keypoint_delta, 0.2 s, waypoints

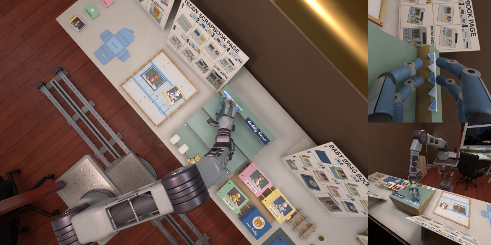R 194 1026 158, 15 41 90, 38 -86 33, 22, tips 18 -19 146, 18 19 147, -18 19 146, -18 -19 146. Base. Camera 1192, -1 100 6, 100 1 0

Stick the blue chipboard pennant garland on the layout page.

R500500500502494503497506498t500504500i500495500m500496500r500504500 B500500500
